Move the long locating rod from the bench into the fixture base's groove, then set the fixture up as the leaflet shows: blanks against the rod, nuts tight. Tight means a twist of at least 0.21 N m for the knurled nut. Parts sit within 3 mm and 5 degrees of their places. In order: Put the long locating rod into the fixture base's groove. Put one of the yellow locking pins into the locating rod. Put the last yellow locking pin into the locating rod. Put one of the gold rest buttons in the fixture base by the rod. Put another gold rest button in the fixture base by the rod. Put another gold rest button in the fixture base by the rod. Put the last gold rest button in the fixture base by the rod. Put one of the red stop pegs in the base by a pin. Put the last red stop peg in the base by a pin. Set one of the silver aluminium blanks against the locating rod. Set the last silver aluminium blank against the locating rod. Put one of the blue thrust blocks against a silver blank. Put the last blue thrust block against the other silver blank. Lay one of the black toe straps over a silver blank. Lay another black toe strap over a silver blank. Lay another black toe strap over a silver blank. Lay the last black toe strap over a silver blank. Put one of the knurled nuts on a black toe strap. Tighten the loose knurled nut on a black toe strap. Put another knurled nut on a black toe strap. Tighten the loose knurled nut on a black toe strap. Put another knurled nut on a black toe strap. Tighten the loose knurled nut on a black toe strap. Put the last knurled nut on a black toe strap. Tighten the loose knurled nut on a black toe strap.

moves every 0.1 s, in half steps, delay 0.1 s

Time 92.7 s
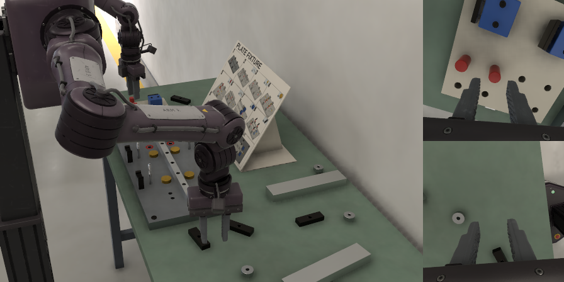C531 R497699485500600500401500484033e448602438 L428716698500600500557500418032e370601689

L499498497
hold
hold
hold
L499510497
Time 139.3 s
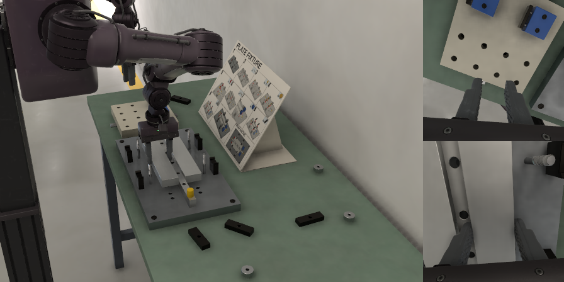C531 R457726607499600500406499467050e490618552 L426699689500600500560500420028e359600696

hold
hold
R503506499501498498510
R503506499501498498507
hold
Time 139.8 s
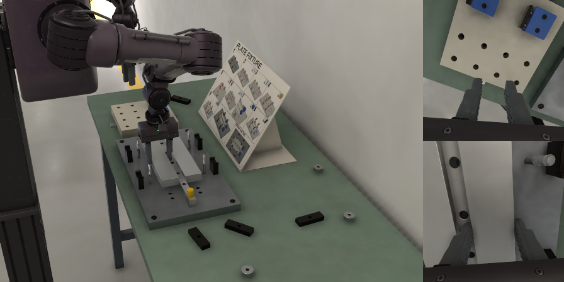C531 R457726607500600500406500467050e490618552 L426699689500600500560500420028e360600696

R501504498
R499494497500498500500 L507502497500490500532
R499476495 L517506494500474500500
R504452481 L535516493500452500500
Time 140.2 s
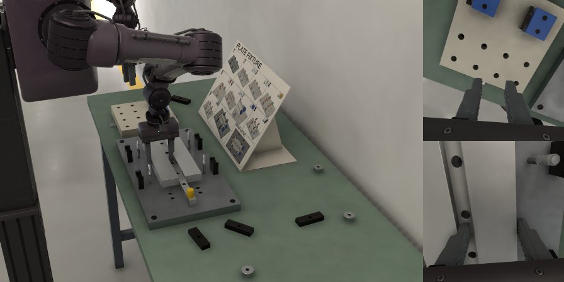C531 R458725607500600500406500466057e490617552 L427700689500600500565500424028e362600697

R512432461 L555524491500428500500
R519432437500502500500 L567528489500414500500
R526454413500504500500 L570530488500408500500
R530474399500506500500 L567532489500408500500
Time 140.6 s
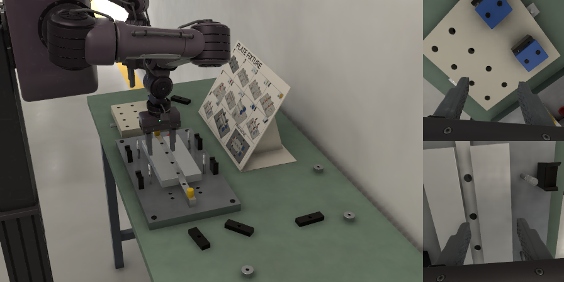C531 R461712597500600500406500466057e497608539 L440706688500600499595500470060e378604701

R531484393500506500500 L567530489501408498500
R530486395499504502500 L552530491501426498500e566518500
R530488395497504501500 L529530494500458500500
R533488394498504499500 L513522498500482500500
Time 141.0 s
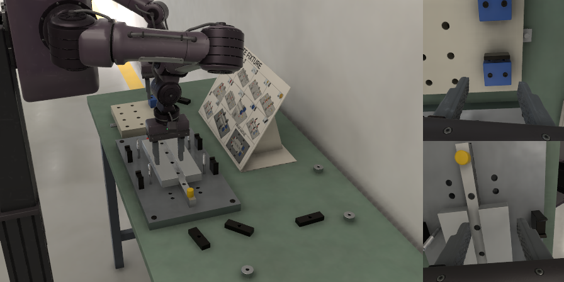C531 R467709577500600500405500470057e500604521 L452713686500600500597500525060e389607701

R532488396500504500500
R532486396500506500500
R533488394e453490372
R532488396500504500500e430508367
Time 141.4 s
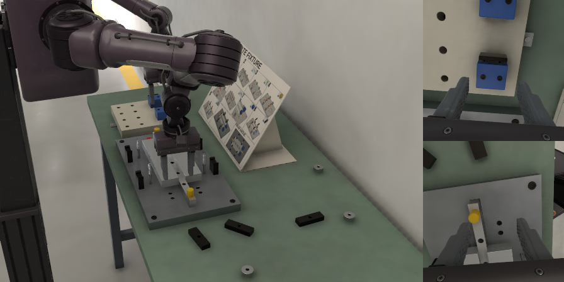C531 R475706555500600500404500473057e495599494 L454716686500600499594501533060e392609701

R533488394500506500500e413510376 L499498497
R531488393498506499500
R533488394498504499500
R532488396500504500500
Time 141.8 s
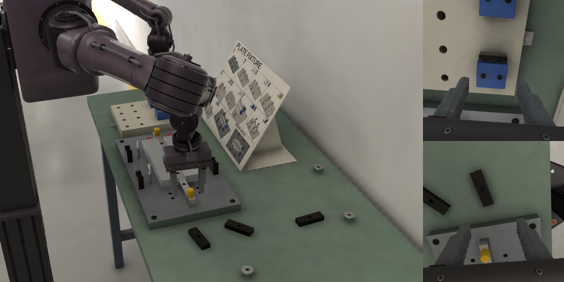C531 R482704532500600500403500477057e477600466 L454716686500600500594500533060e392609701

R532488396500506500500
R531488397
R532488400498504499500
R527490416498504499500
